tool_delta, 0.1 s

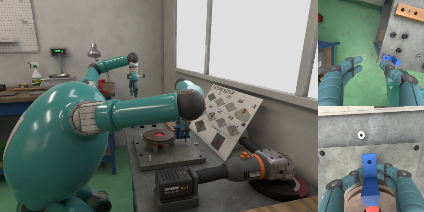R 103 380 881, 0 100 -2, 22 -1 -97, 24, tips 0 -23 145, 12 18 146, -12 18 146. L -169 269 1319, 0 100 -1, 38 -1 -92, 39, tips 0 29 146, 12 -27 147, -12 -28 147. Base. Camera 455, 0 26 97, 100 1 0

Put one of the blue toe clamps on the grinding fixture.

R499500506500500500485t500523490i500480493m500481493 L500500500t500500500i500499500m500500500 B500500500
